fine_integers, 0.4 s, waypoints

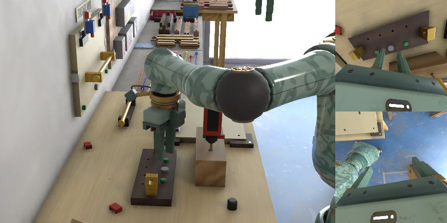R 438 -344 281, -1 1 -100, 57 -82 -1, 110. L 434 373 74, 0 0 -100, -9 -100 0, 33. Base. Camera -48 1260 593, 44 -81 -38, -88 -47 0
43796,-34416,28073,-29911,-9341,58,11000,43427,37314,7408,31359,-1483,-13,3280,0,0,0

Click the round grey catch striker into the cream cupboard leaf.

43787,-34427,28068,-29910,-9339,62,11000,43414,37377,4109,31371,-1364,104,3280,-11,60,-9
